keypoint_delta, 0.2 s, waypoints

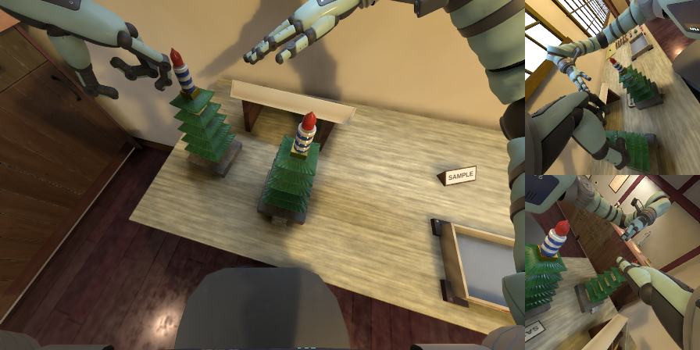R 60 187 298, -16 99 -4, -98 -16 -15, 23, tips 47 87 63, 23 121 81, 3 126 89. L -162 157 202, 0 100 1, -97 0 -24, 30, tips 12 -10 91, 13 -69 91, 5 -37 62. Base. Head 0 46. Camera 452, 0 89 46, 100 0 0

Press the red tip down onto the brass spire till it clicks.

R496533536532499507522508506t500500500i500500500m500503496 L500500500496501498504501501t500500500i500500500m500500500 B500500500
